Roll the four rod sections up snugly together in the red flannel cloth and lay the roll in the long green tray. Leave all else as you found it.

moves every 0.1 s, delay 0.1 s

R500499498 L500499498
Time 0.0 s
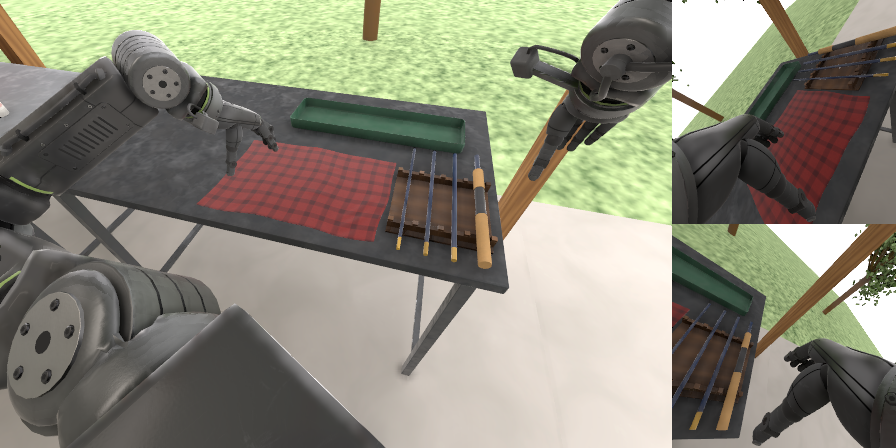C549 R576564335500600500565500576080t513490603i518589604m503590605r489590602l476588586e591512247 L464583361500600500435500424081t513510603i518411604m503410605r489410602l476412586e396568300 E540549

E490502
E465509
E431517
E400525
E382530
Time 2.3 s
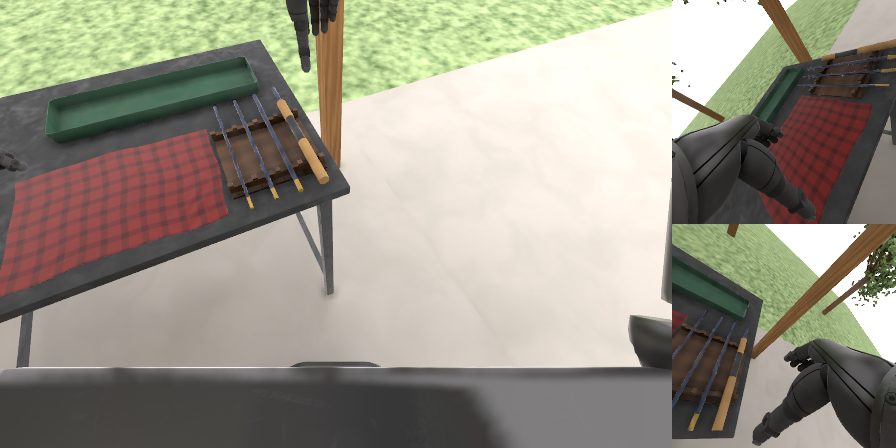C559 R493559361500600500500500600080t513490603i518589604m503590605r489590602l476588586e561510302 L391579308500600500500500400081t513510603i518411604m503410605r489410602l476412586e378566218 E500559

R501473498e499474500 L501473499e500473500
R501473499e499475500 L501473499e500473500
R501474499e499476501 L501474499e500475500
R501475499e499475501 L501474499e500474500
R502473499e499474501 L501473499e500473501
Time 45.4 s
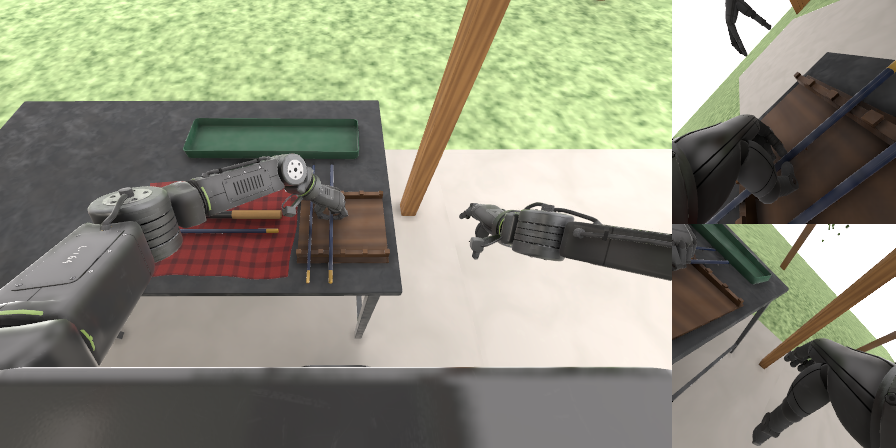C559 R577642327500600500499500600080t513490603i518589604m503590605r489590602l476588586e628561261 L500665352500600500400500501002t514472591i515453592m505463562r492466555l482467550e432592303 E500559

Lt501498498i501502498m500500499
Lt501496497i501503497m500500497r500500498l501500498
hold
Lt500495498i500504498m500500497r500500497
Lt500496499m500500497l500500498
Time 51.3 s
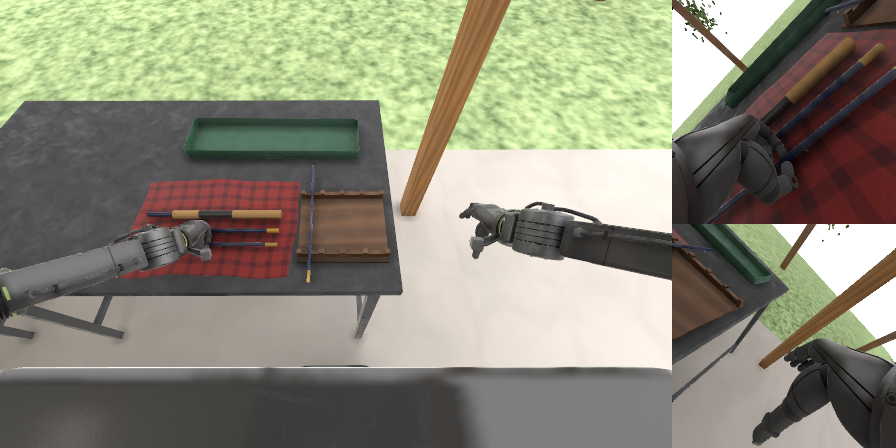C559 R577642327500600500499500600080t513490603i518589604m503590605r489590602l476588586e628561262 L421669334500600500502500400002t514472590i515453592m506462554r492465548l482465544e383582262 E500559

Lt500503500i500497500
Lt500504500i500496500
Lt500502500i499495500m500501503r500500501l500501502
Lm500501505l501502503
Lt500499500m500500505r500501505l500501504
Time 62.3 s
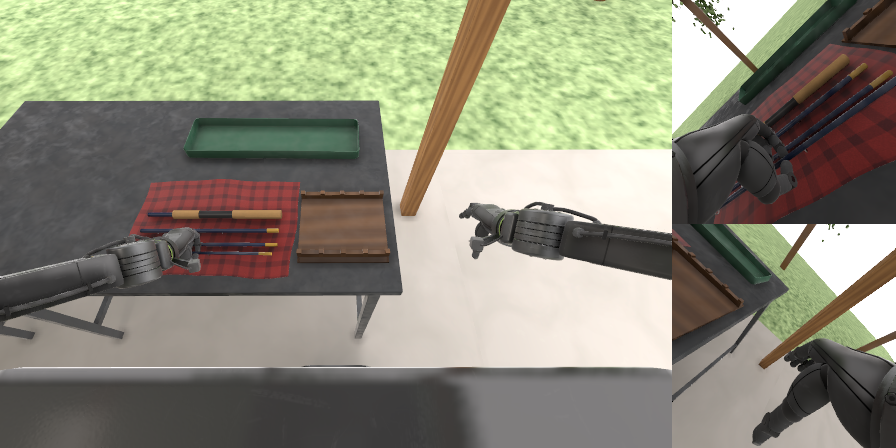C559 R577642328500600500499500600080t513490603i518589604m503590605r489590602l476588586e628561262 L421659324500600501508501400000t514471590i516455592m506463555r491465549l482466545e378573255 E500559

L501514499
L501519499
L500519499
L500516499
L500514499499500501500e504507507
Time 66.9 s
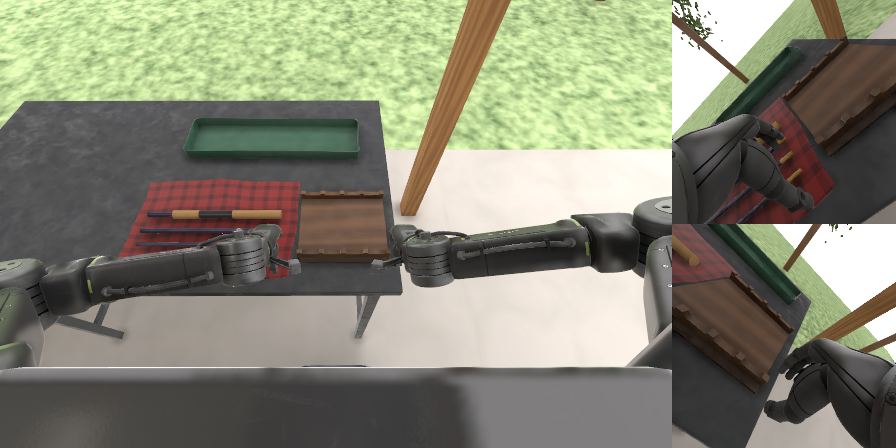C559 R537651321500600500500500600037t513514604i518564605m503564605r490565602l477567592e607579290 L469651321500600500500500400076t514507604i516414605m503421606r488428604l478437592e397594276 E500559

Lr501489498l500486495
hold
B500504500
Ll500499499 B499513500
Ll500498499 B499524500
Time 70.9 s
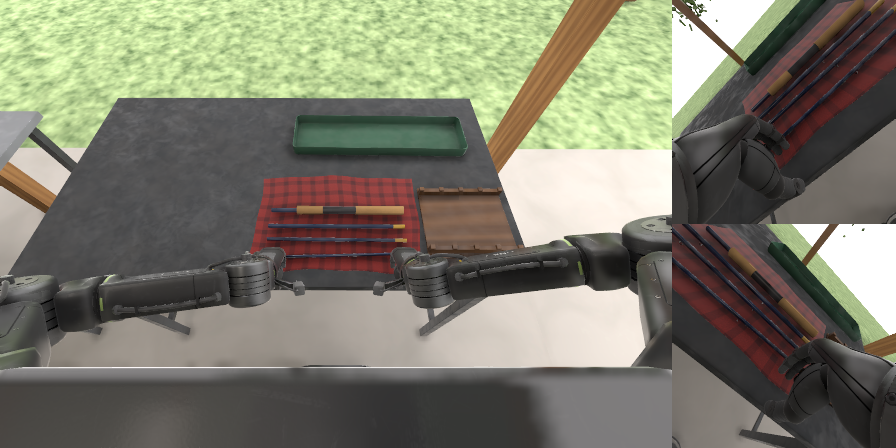C559 R538661311500600492500508600037t513514604i518564605m503564605r490565602l477567592e607584286 L470661311499600491500491400041t513488605i517435605m503434605r489434602l477433592e398599272 E500559

R500509501 L500510501t500495500i500503500m500502500
R500506507 L500507507499500500500t500499500i500499500m501500500
R500504514 L500504514t500499500m501500500
R500502520 L500501520m500499500e505497512
R500501523 L500500523
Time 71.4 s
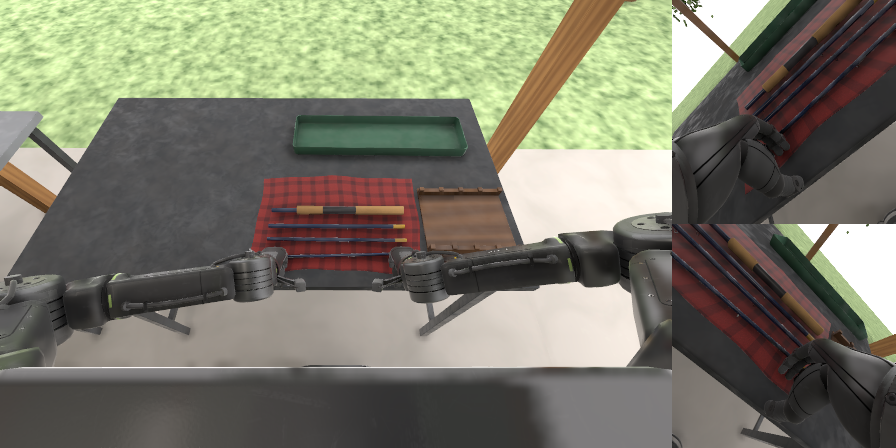C559 R538665314500599490500510599037t513514604i518564605m503564605r490565602l477567592e606585288 L471665314500599489500489401037t513485605i517436605m504436605r489434602l477433592e400600273 E500559

R500499524 L500500523m499500500
R500499523 L499499523
R500499522e494494509 L500499522
R500499522 L500499522
R500499523 L500500523
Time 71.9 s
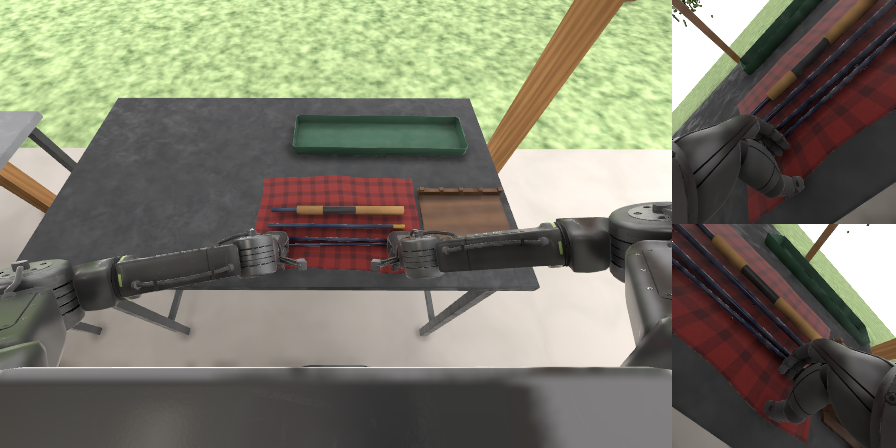C559 R538665324500599490500510599037t513514604i518564605m503564605r490565602l477567592e604583291 L471665324500599489500489401037t513486605i517436605m503436605r489434602l477433592e402599278 E500559

R500499523 L500500523
R500499523 L500500523
R500499523 L500500522
R500499523 L500500522m500498501
R500499523e492495509 L500499522m500497501e508496512
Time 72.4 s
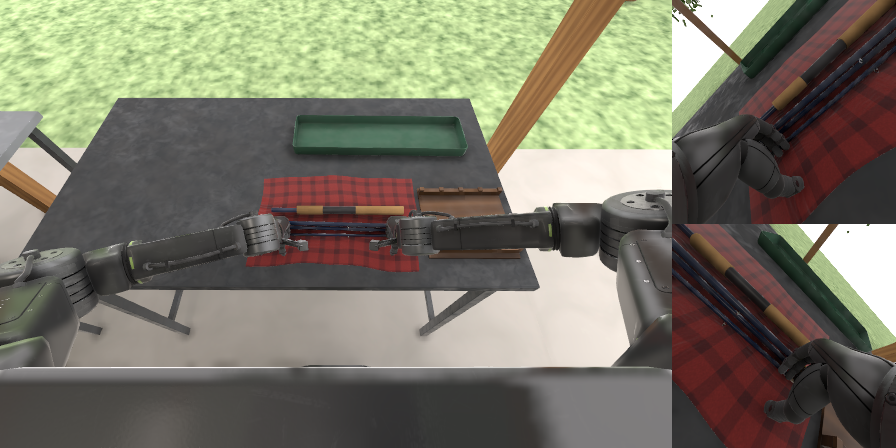C559 R538665335500599490500510599037t513514604i518564605m503564605r490565602l477567592e601582294 L471665335500599489500489401037t513486605i517436605m503437605r489434602l477433592e405598282 E500559

R500499523 L499499523
R500499521 L500499521m501497501
R500495512 L500495512m501497501
R501489503 L500490503
R501478500 L499478501501500500500m500498500
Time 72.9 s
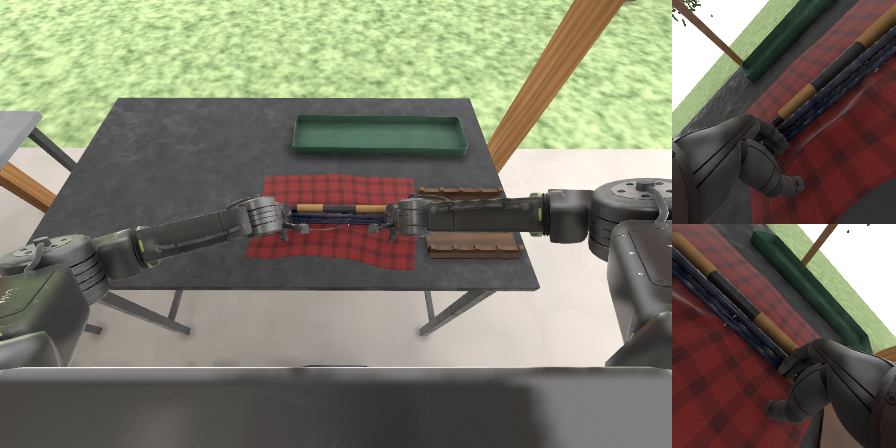C559 R538664343500599490500510599037t513514604i518564605m503564605r490565602l477567592e598580296 L471664343500599489500489401038t513486605i517436605m504434606r489434602l477433592e408597285 E500559

R502470506502500500500 L498470507502500500500m499501499
R505472524e501483506 L495472524503500500500
R509481541503500500500e494485510 L491481541503500500500
R512490554503500500500e487490513 L489490554503500500500
R512496558504500500500e482496514 L488496558503500500500
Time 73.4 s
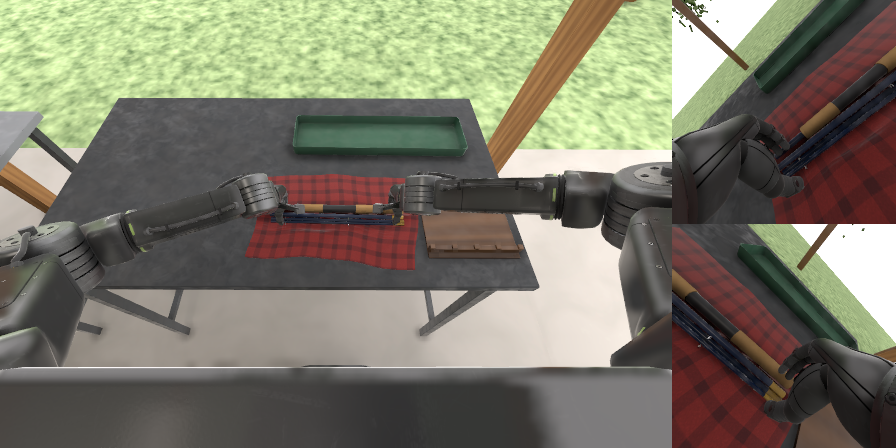C559 R541655355500600493500507600037t513514604i518564605m503564605r490565602l477567592e598574299 L468655355500600493500493400038t513486605i517436605m503435605r489434602l477433592e408592290 E500559

R511498555e480499513 L488499555504500500500
R511499551504500500500e477501514 L489499551504500500500
R510502545 L490502545504500500500
R509507539504500500500 L492506539
R506515529 L494514530503500500500
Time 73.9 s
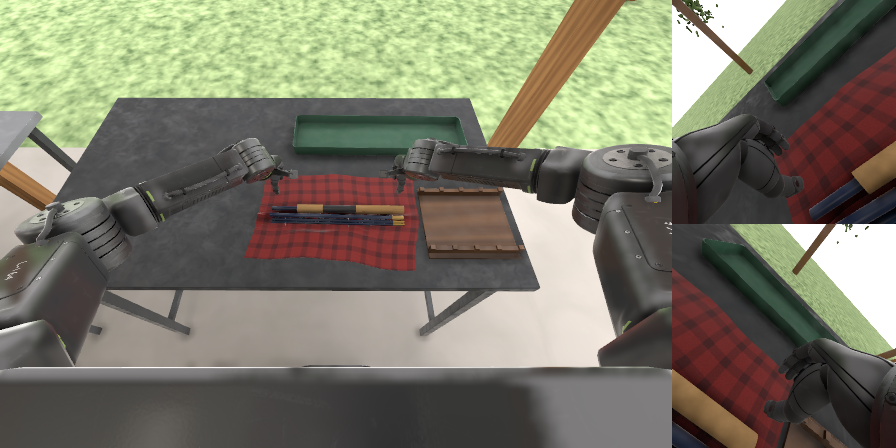C559 R545655377500600496500504600037t513514604i518564605m503564605r490565602l477567592e589574304 L464655377500600497500497400038t513486605i517436605m503435605r489434602l477433592e417590297 E500559

R504521520503500500500 L496521520503500500500
R502524510 L497524510
R501523503502500500500 L498523503502500500500
R500519499 L499519499
R500515498 L500515498
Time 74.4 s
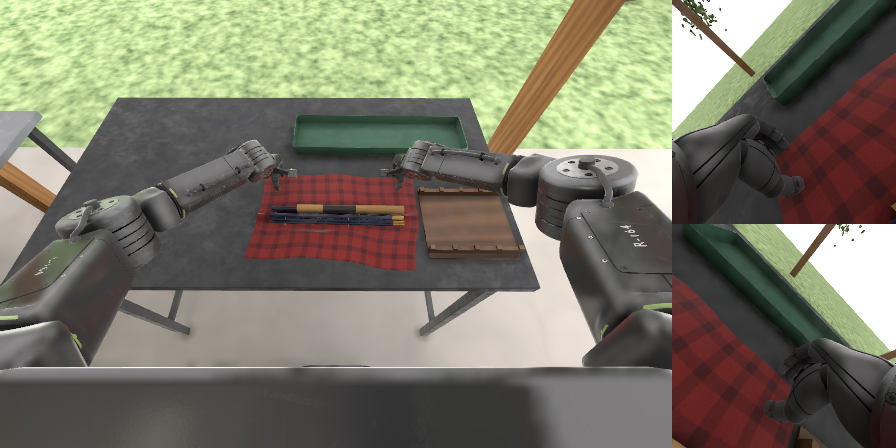C559 R546664382500600499500501600037t513514604i518564605m503564605r490565602l477567592e583580305 L462664382500600499500499400038t513486605i517436605m503435605r489434602l477433592e424593298 E500559

R500508498501500500500 L500509498501500500500
R500504498
hold
hold
hold
hold
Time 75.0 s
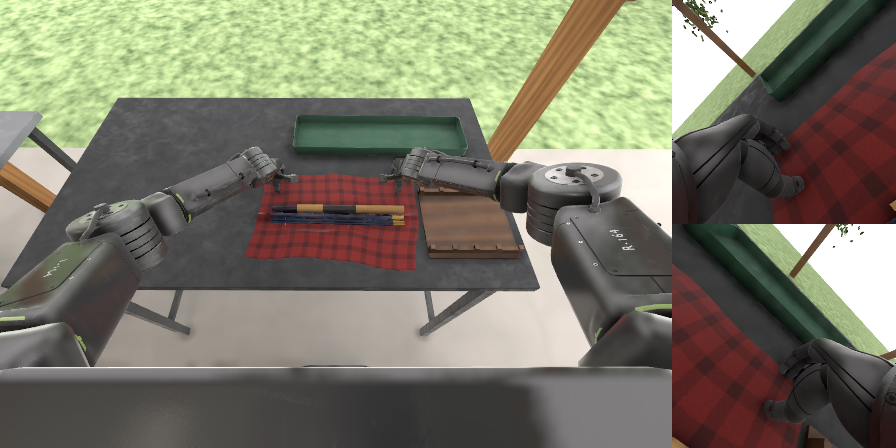C559 R546667382500600500500500600037t513514604i518564605m503564605r490565602l477567592e581583305 L462667383500600500500500400038t513486605i517436605m503435605r489434602l477433592e426595298 E500559

L501500499
hold
hold
Li501499500
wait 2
R500500499 Lm501501500
R500501499 L500501499t500501499
hold
Ri500501501 L500502499m500500501
R500502499t500505500i500496500m500496500r500495500l500496500 Lt500496500i499504500m500504500r500505500l500506500
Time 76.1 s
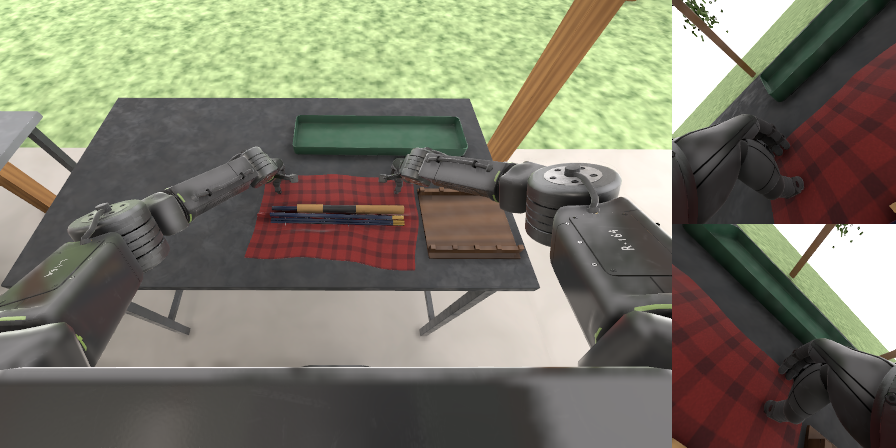C559 R546667383500600500500500600037t513514604i518564605m503564605r490565602l477567592e581583305 L463667383500600500500500400038t513486604i518435605m504436605r489434602l477433592e426595299 E500559

hold
Ri500494500m500496500r500495500l500496500 Lt500496501i500505500m500505500r500505500
Rt500504500m500496500r500495500l500496500 L500502498t500496500i500504500m499504500r500506500l500505500
R500503498i500495500m500496500r500495500l500495500 Li500504500m499504500r500506500l500505500
Rt500504500i500495500m500496500r500495500 Lt500496500i500504500m500504500r500506500l500505500
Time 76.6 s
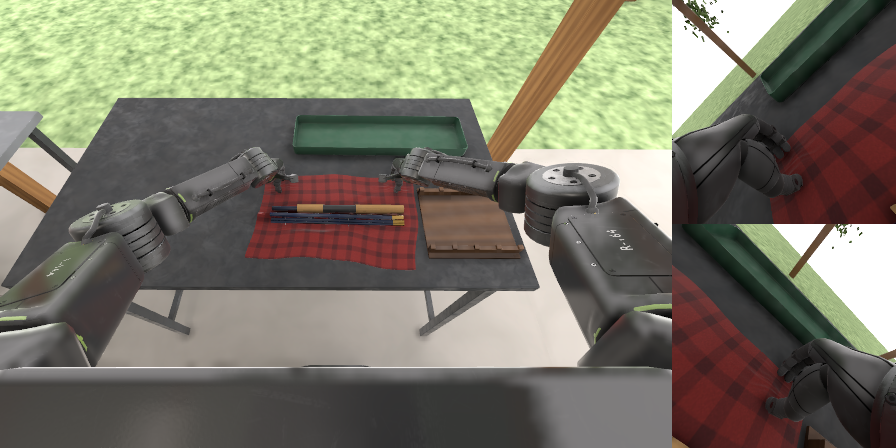C559 R546667383500600500500500600028t513518604i518560605m503560605r490559602l477562592e580583305 L463667383500600500500500400030t513483604i518440605m504441605r489441602l477440592e427595299 E500559

Rt500504500i500495500m500496500r500495500l500495500 Lt500496500i500504500m500504500r500506500l500505500
Ri500495500m500496500r500495500l500495500 L500503499i500504500m500504500r500506500l500505500
R500502498t500504500i500495500m500496500r500495500l500494500 Lt500496500i500504500m500504500r500506500l500505500
Rt500504500i500495500m500496500r500495500l500494500 L500502499t500496500i500504500m500504500r500506500l500505500
R500503498t500504500i500495500m500496500r500495500l500494500 Lt500495500i500504500m500504500r500506500l500505500
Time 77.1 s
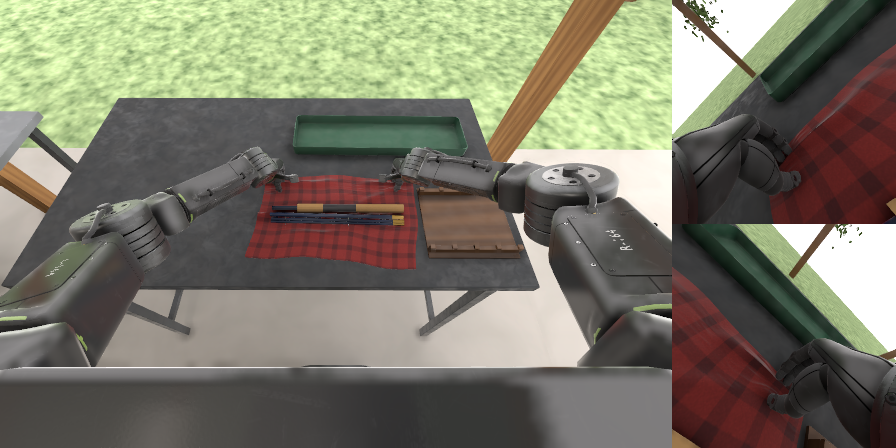C559 R546667383500600500500500600017t513523604i518553605m503553605r490551602l477553592e580583306 L463667383500600500500500400019t512479604i518446605m503447605r489451603l476449592e427595299 E500559

Rt500505500i500495500m500496500r500494500l500494500 Lt500495500i500504500m500504500r500506500l500505500
Rt500505500i500495500m500496500r500494500l500494500 Lt500495500i500504500m500504500r500506499l501505500
Rt500505500i500495500m500496500r500494500l500494500 Lt500494500i500504500m500504500r500506499l501505500
R500503499t500506500i500495500m500496500r500494500l501494500 Lt500494500i500504500m500504500l500505500
Rt500506500i500495500m500496501r500495500l501495500 Lt500493500i500504500m500505500l500505500
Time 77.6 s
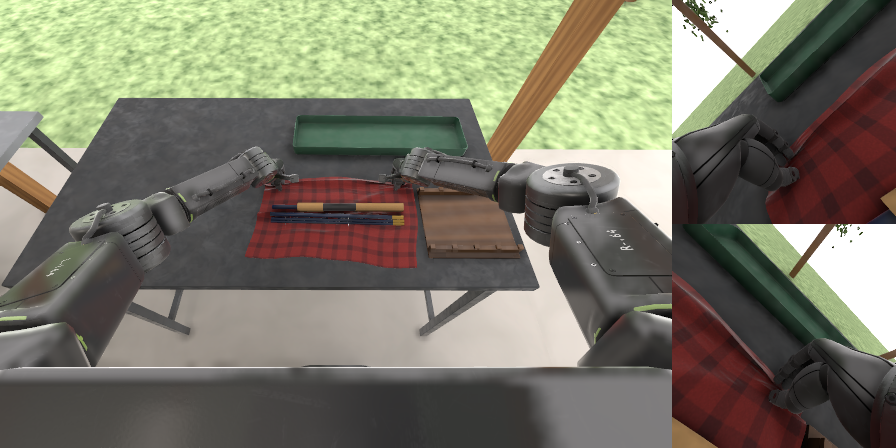C559 R546667383500600500500500600005t513528605i518545606m503547605r489542603l476544592e580583306 L463667383500600500500500400009t512474605i518451605m503453605r489460602l477456592e427595299 E500559

Rt500506499i500494499m500496500 L499503500t500493499i500505500m500505500
Rt500507499i500494498m500495500 Lt500492499i500505500m500505500
R500503499t500507500m500495500 Lt500491500i500505500m500506500
Rt500503499m500495500 L499503499t500496499i500506499
R500503499t500509497m500498499 L499503499t501495498i500502499m500502499
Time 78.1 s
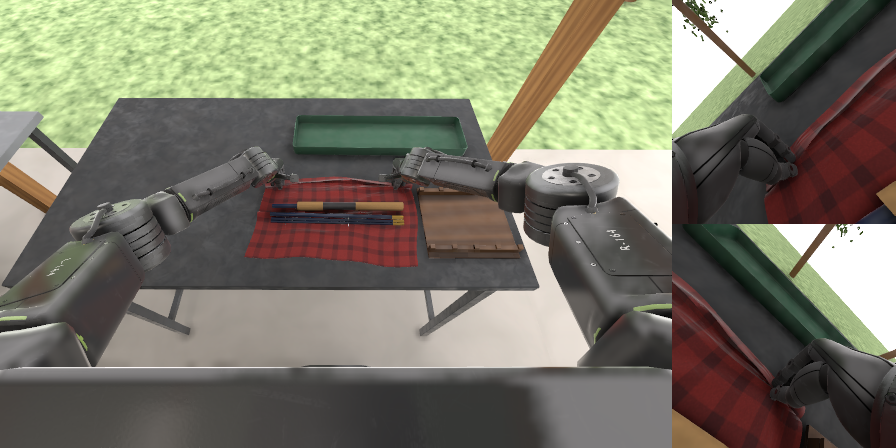C559 R546667383500600500500500600000t513531606i518541605m503542606r489538603l477540592e580583306 L463667383500600500500500400000t512469606i518457606m503458606r489461602l477460592e427595300 E500559

Rt501514495i499494498m500497498 L499503499t501489496i500504498m501504498
Rt501518494i499493497m500497498 Lt502483495i499505498m501505498
Lt501482494i499506498m501506498
hold
hold
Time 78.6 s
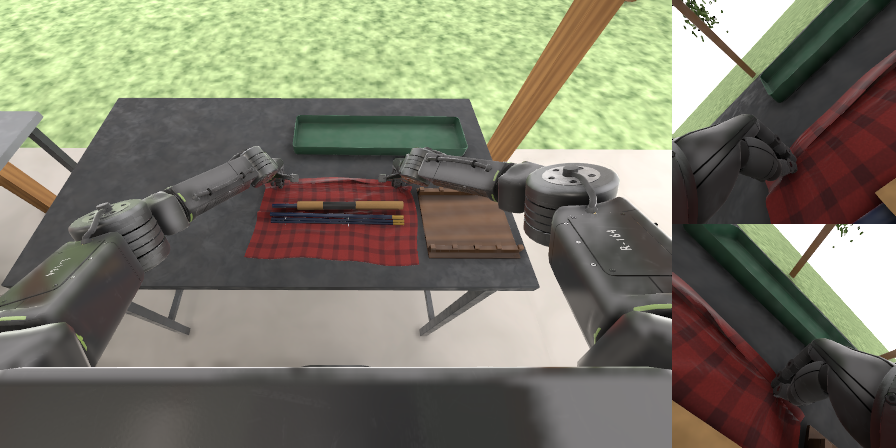C559 R546667383500600500500500600000t511536604i518539605m503539605r489538603l477540592e580583306 L463667383500600500499500400000t513466605i518459605m503459606r489461602l477460592e427595299 E500559

hold
R501496498500501500500 L500498498
R501491498 L500494497
R500487497 L499490497
R499486496 L500488496
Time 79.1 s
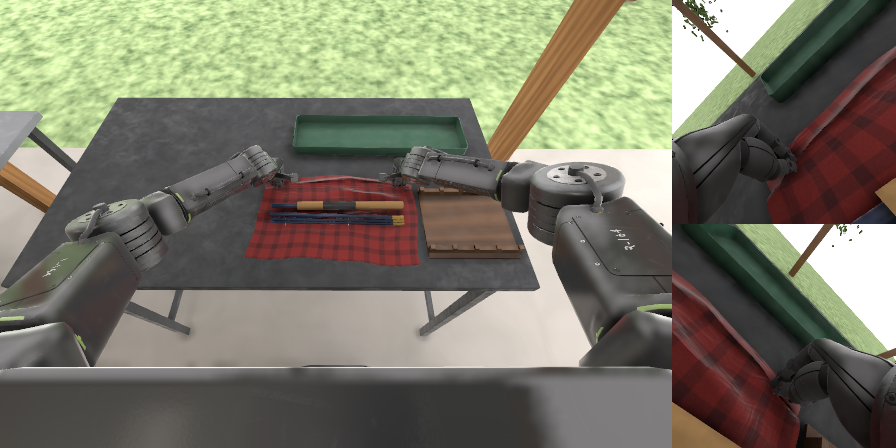C559 R547666382500600500501500600000t511537604i519540605m503540605r489538603l477540592e581582305 L463666382500600500500500400000t513465605i517459605m504459607r489461602l477460592e426595298 E500559

R499490495 L499490496
L500494497
R500498498
Rt502504499i499499500m501501500r500504500l500503500
Rl500504500
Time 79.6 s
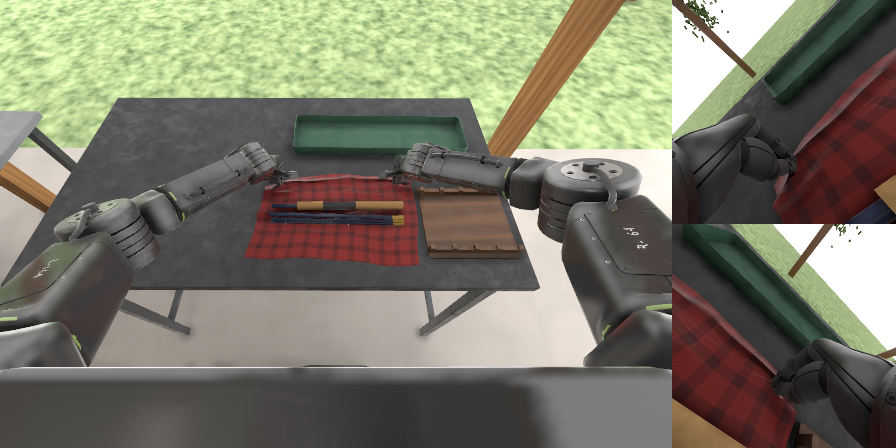C559 R546663382500600500501500600000t511537604i519540605m503540605r489538603l477540592e584580305 L463663382500600500500500400000t513465605i517459605m504459607r489461602l477460592e423594298 E500559

Ri499498499m501500499
Rm500499499
R500494496t501501499i500499499m500500499 L500493495
R500484491t501502499i500498500 L500484490
R500476484 L500476484
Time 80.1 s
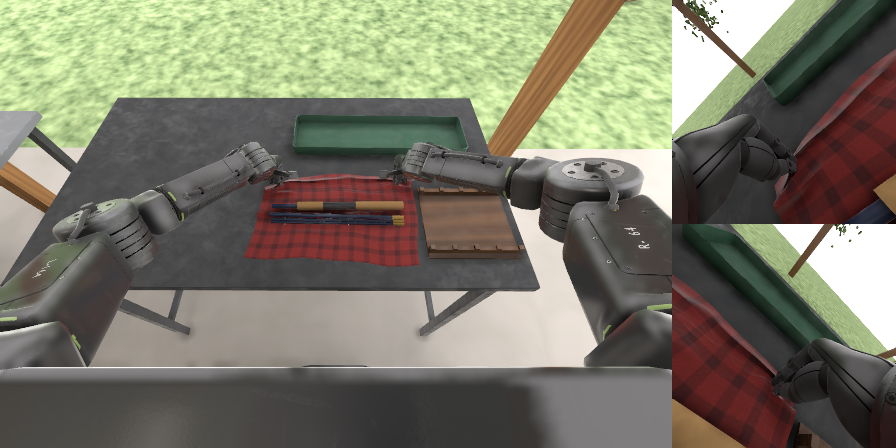C559 R546661381500600500501500600000t512536604i519543605m504542605r489542603l477544592e585579304 L463661381500600500500500400000t513465605i517459605m504459607r489461602l477460592e422593297 E500559

R500474477t501503498m500499500 L500474478
R500478470t501503499i499497499 L500478471
R500484465e524490489 L499484465
R500492461e522493488 L499492461
R500500459e520498487 L499499460
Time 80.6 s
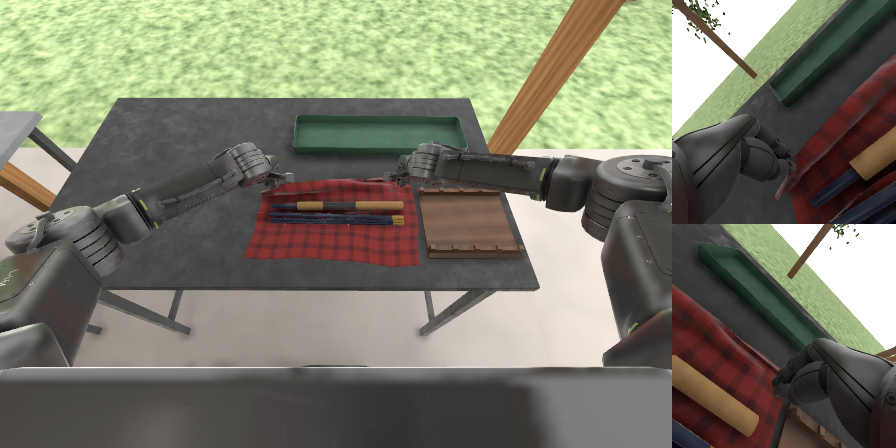C559 R546653371500600500501500600000t512536604i518542606m504541605r489542603l477544592e595575301 L463653371500600500500500400000t513465605i517459605m504459607r489461602l477460592e413592293 E500559

R500507460i500498499e516504487 L500507461
R500512465e512508488 L500512465
R500517471e506510491 L500516471
R500520477t500503499 L500520477
R500519483500500500500 L500519483
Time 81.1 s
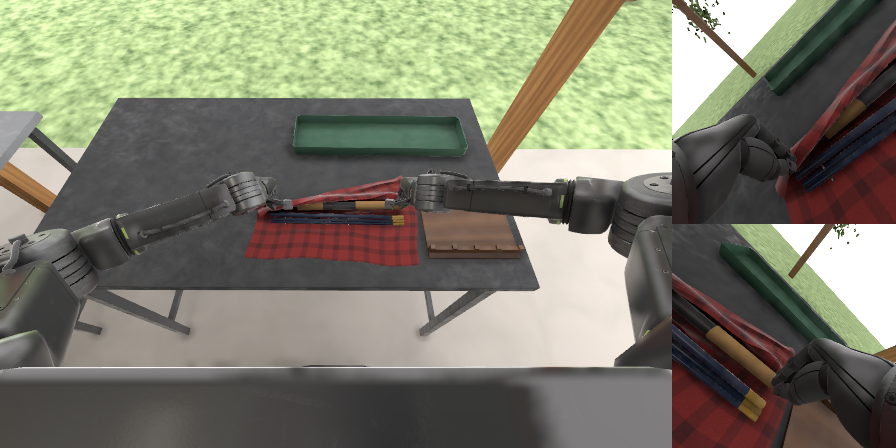C559 R546657356500600500501500600000t512536604i519543605m503541605r489542603l477544592e602576295 L462657356500600500500500400000t513465605i517459605m504459607r489461602l477460592e405594286 E500559

R500515488 L500516489
R500509493t500501499i500499500m500500499r500501500l500501500 L500510493t501487495i500506498m500504497r500499501l500499500
Rt500496500i501504501m500505500r500505500l500504500 Lt500496498i500498500m500498498r500494501l499495501
Rt500490500i500509500m500509500r500509500l498509500 Lt500505499i500491500m500491499r500488501l500490501
Rt500489500i500512501m500511501r500509500l500507500 Lt500509500i500490501m500489500r500488500l499487500
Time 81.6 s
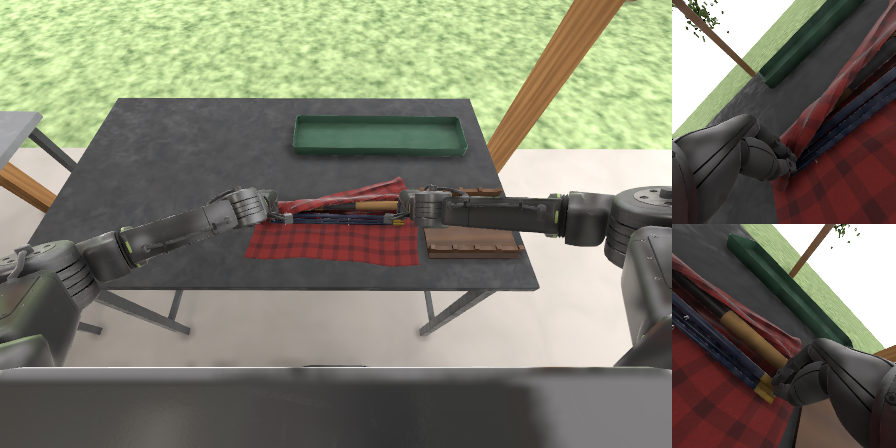C559 R546662352500600500501500600000t512535604i519544606m503544605r489545603l477546592e602580294 L462662352500600500500500400000t512465605i518458605m503458605r489458602l476458592e405597283 E500559

Ri499508500r500507500 Li500491500m500490500r500491500l500491499
Rt500496500l501504500 Li500494500l501495499
Ri499500499m500501500 Ll501497500
hold
R500500497t501495501i499505500m500505500r500506500l500507500 L500499497t500504500i500496500m500496500r500496500l500495500
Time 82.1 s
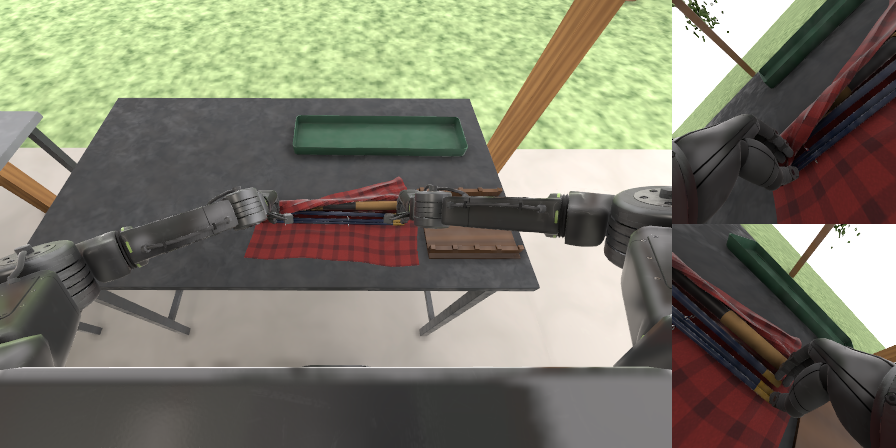C559 R546662352500600500501500600015t512525604i518553606m503553605r489553603l477554592e602580294 L462662352500600500500500400013t513474605i518448606m503447605r489447603l477446592e405597283 E500559

R500500492t501490501i500511500m500511500r500511500l501509500 L500499493t500510500i500490500m500491500r500492500l500491500e498498501
R500500485t501490501m500511500r500511500l500510500 L500500487t500512500i500488500m500489500r500489500l500490500
R499500479t500493500l500507499 L500500482l500491500
R499500473i500503500 L500500476
R500500467e509502490 L500500472
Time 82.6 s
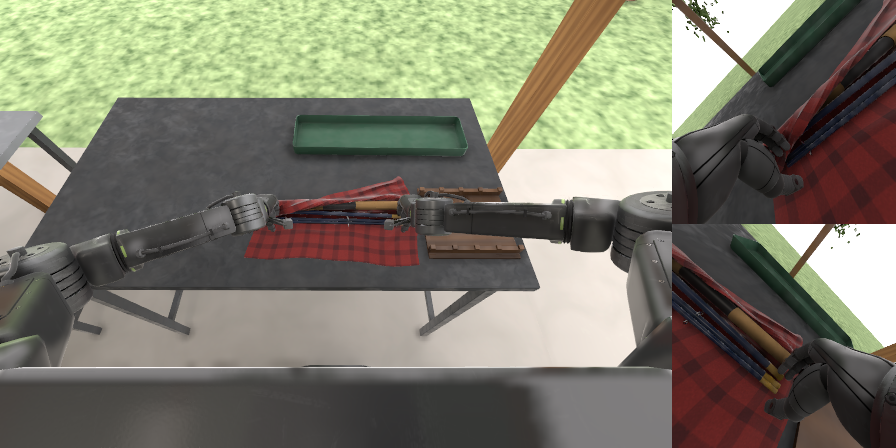C559 R546662347500600500501500600036t513515605i518564605m503564605r489565603l477565592e604580292 L462662348500600500500500400036t513485605i518436606m503436605r489436603l477434592e403596282 E500559

R500500465l500501500e510500490 L500500470
R500499464 L499499470
R499500467 L499500472
R500501470 L499502475
R500505476 L500505481
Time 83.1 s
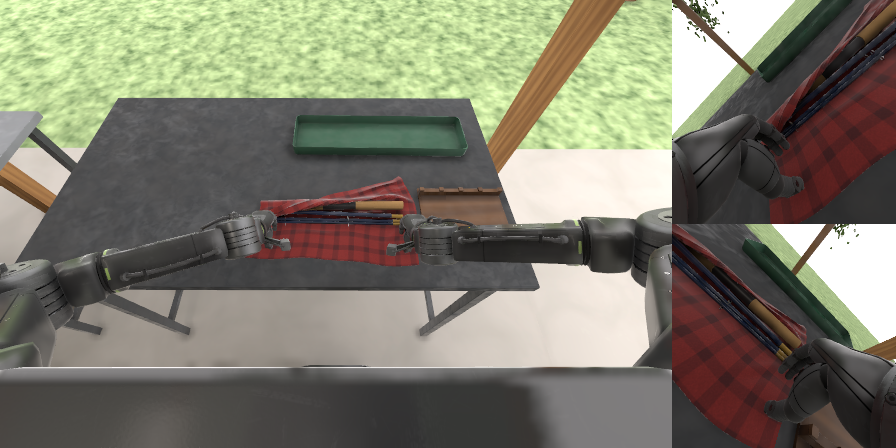C559 R546662333500600500501500600038t513514605i518565606m503565605r489565603l477567592e608581287 L462662336500600500500500400038t512486605i518435606m503435605r489436603l477433592e399597276 E500559

R500509482 L499509487
R500512489 L499511492
R500512495 L499512496
R500509498 L500509498
hold
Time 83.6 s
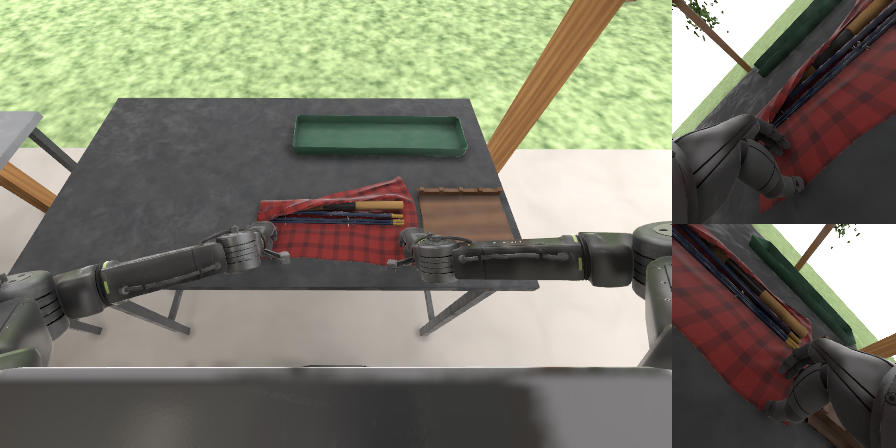C559 R546666327500600500501500600038t513514605i518565606m503565605r489565603l477567592e609584284 L462667332500600500500500400038t512486605i518435606m503435605r489436603l477433592e398598273 E500559

hold
hold
hold
R500491500t500497500i500502500m500503500r500502500l500502500
R500482503t500495500i500504500m500505500r500504500l500503500
R499471512m500504500l500503500e504482507
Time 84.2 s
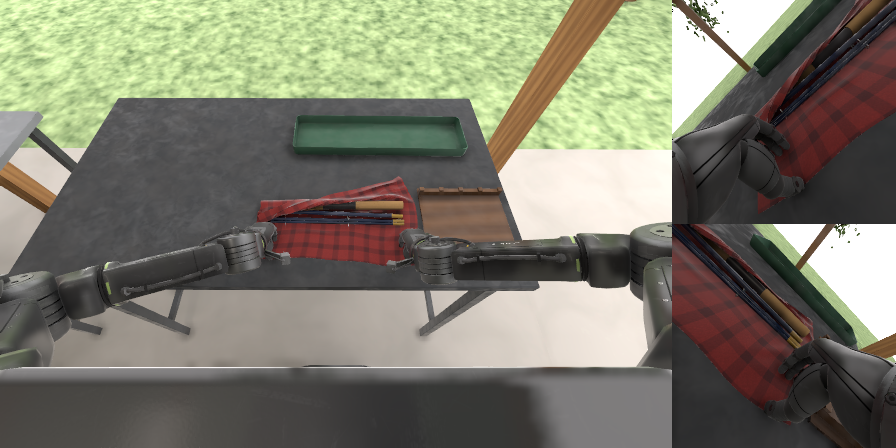C559 R546667327500600500501500600039t512514605i518565606m503565605r489566603l477567592e609585284 L462667332500600500500500400038t512486605i518435605m503436605r489436603l477433592e399599273 E500559

R498467523t500498500l500502500
R497473538 Lt501499500
R496483550
R495492557
R494495560e475494526
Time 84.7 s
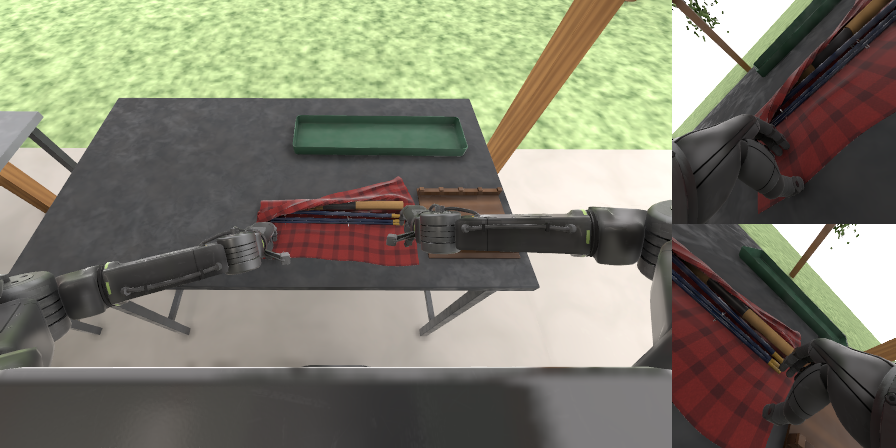C559 R545656342500600500501500600046t512510605i518569606m503569605r489569603l477570592e606578291 L462667332500600500500500400038t513486605i518435605m503435605r489436603l477433592e398599273 E500559

R495497560e473493526
R495497559 Lm500499501
R496499555
R496501550
R497506542
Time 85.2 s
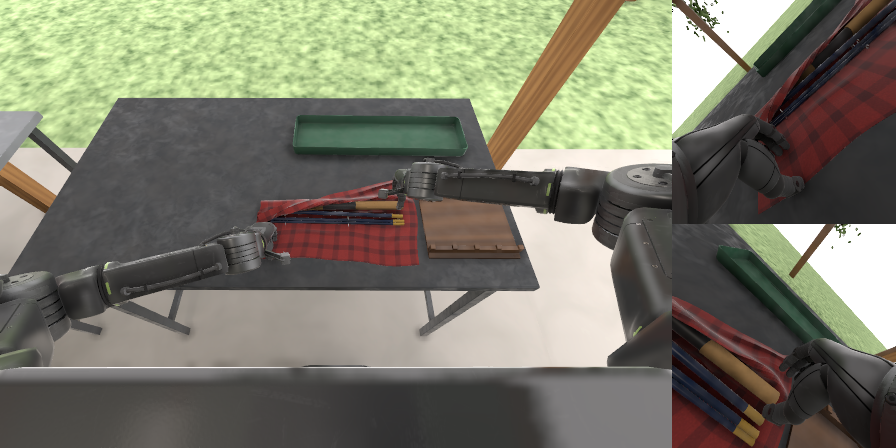C559 R543655364500600499501501600046t512510605i518569606m503569605r489569603l477570592e597576300 L462667332500600500500500400038t513486605i518435605m503436605r489436603l477433592e399599273 E500559

R497511533 Lt500500499
R499515523
R500515515
R500511507 Lt500501500
hold
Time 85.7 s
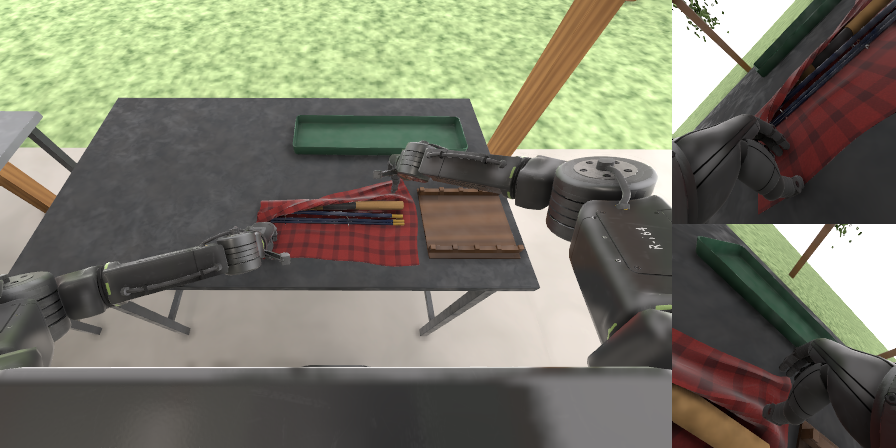C559 R542659379500600500501500600046t512510605i518569606m503569605r489569603l477570592e586579304 L462667332500600500500500400037t513486604i518435605m503436605r489436603l477433592e399599273 E500559

hold
Lm500498500
Li500500499
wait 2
R500504497500496500500 Lt500500501i500500501
R500509495500493500500 Li500500501
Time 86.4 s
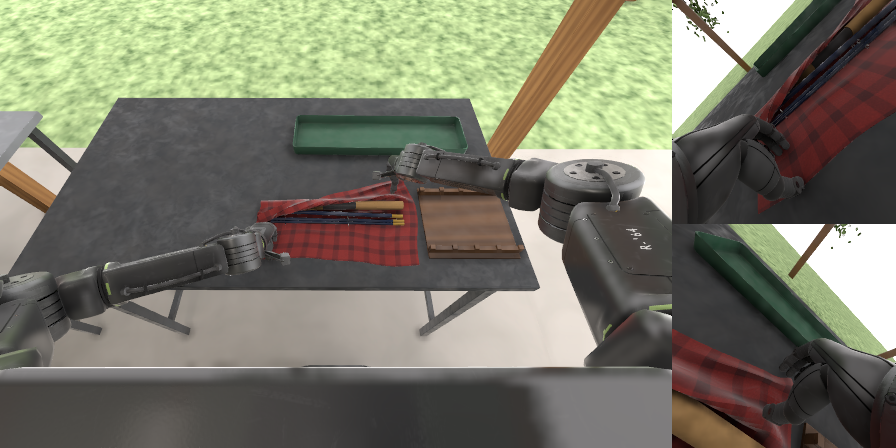C559 R542661380500600500501500600046t512510605i518569606m503569605r489569603l477570592e584580304 L462667332500600500500500400038t513486604i518436604m503435605r489436603l477433592e399599273 E500559

R500513495500491500500e497502500
R500513496500491500500 Lt499500500m500499501
R500511498500493500500
R500509498500494500500
hold
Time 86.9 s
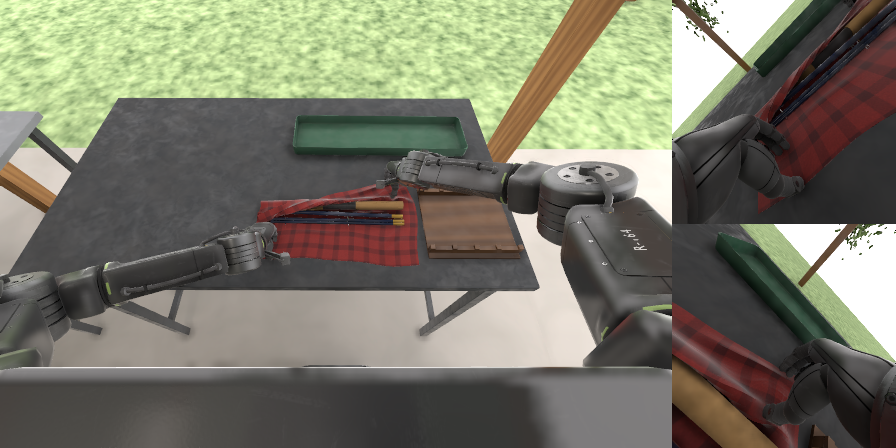C559 R542666378500600500489500599046t512510605i518569606m503569605r489569603l477570592e584582304 L462667332500600500500500400038t513486605i518436605m503435605r489436603l477433592e399599273 E500559

R500502499
hold
Lm500500501
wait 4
R500500498
Lm500499500
hold
R500500499m500499500
hold
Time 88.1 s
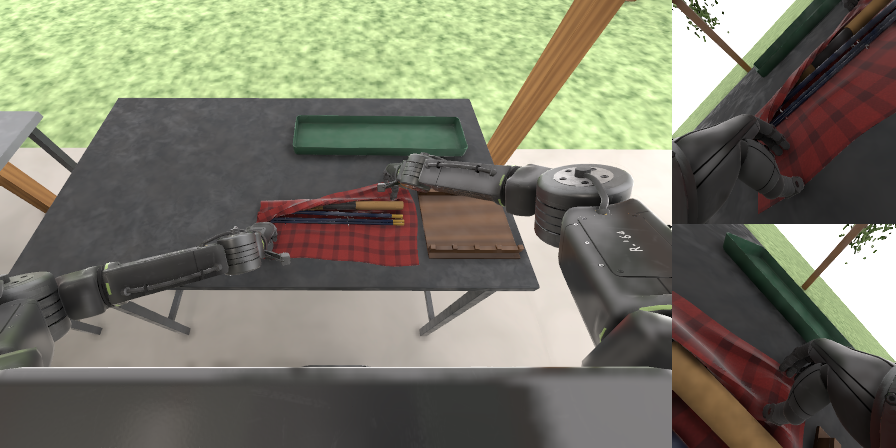C559 R542667378500600500487500599046t512510605i518569606m503569605r489569603l477570592e583582304 L462667332500600500500500400038t512486604i518435605m503435605r489436603l477433592e399599273 E500559

Lt501500500
R500501499 Lm500501500
Ri500499499
R500502499
hold
Rt500505500i500495500m500495500r500495500l500495500
Ri500495501 Lt500501500
Rr500495500l500495500
R501502499t501505500i500496500m500496500r500494500l500495500
Rt500504500i500495500m500496500r500494500l500495500
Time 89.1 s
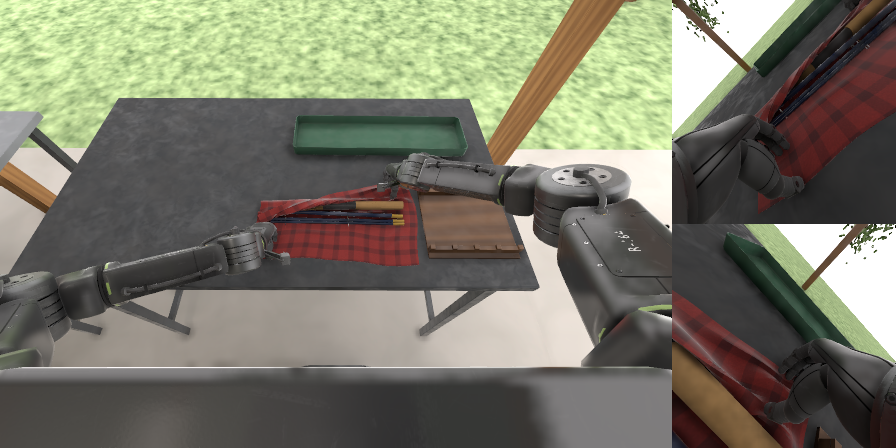C559 R542667379500600500486500599038t512513605i518564605m503564605r489564603l477566592e583582305 L462667332500600500500500400038t513486604i518435605m503435605r489436603l477433592e399599273 E500559

R501503498t500505500i500495500m500496500r500494500l500495500 Lm500499500
Ri500495500m500496500r500494500l500495500
Rt500505500i500495500m500496500r500494500l500495500
R501502499t500505500i500495500m500496500r500494499l500495500 Li500500499
Rt501506500i500495500m500496500r500494499l500495500
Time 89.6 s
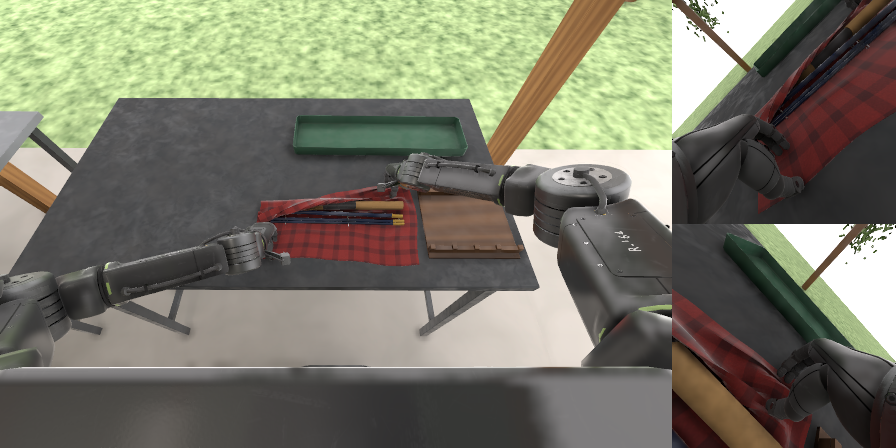C559 R542667379500600500486500599028t512517605i518558605m503558605r489555603l477558592e583582305 L462667332500600500500500400038t513486604i518435605m503435605r489436603l477433592e399599273 E500559

Rt501506500i500495500m500496500r500494500l500495500
R501503499t500506500i500495500m500496500l500495500
Rt500506500i500495500m500496500r500495500l500495500 Li500500501m500500501
Rt500507499i500495500m500496500r500494500l500495500
R501502499t500507499i500495500m500496500r500494500l500495500
